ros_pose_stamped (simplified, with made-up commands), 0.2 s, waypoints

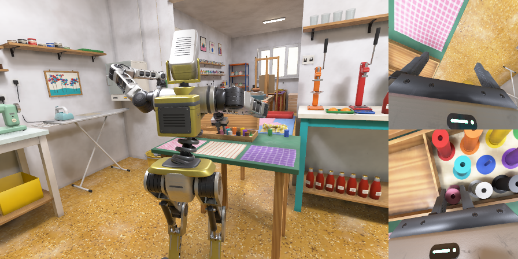R 514 -108 44, 41 -10 -91, -23 -97 0, 30. L 413 280 243, 0 0 -100, 0 100 0, 110. Base. Camera -854 -284 399, 94 26 -23, 26 -97 -5
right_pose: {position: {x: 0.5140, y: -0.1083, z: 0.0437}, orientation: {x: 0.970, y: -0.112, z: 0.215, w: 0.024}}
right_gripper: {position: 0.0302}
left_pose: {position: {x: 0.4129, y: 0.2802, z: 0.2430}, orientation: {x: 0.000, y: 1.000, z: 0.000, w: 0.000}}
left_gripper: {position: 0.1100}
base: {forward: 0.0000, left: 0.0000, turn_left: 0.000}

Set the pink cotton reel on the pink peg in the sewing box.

right_pose: {position: {x: 0.5140, y: -0.1083, z: 0.0420}, orientation: {x: 0.970, y: -0.112, z: 0.215, w: 0.024}}
right_gripper: {position: 0.0252}
base: {forward: -0.0001, left: 0.0000, turn_left: 0.000}
